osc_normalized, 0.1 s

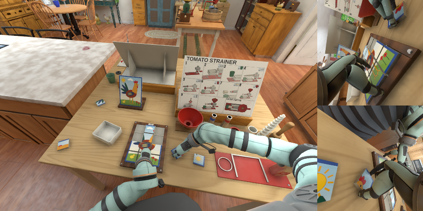R 346 -186 14, 29 8 -95, -28 96 0, 32, tips 12 8 105, 12 68 105, 5 38 52. L 350 -8 31, 24 30 -92, -92 39 -11, 45, tips 13 1 105, 13 -77 105, 5 -37 57. Base. Camera 102 -21 644, 67 -17 -72, -23 -97 1

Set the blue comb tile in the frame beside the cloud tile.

[0.000, 0.000, 0.000, 0.000, 0.000, 0.000, 0.58, 0.000, 0.000, 0.000, 0.000, 0.000, 0.000, 0.000, 0.000, 0.000, 0.000, -0.001, 0.003, 0.000, 0.000, 0.000, -0.09, -0.001, -0.009, 0.000, 0.000, 0.000, 0.000, 0.000, 0.003, 0.009, 0.000, 0.000, 0.000]
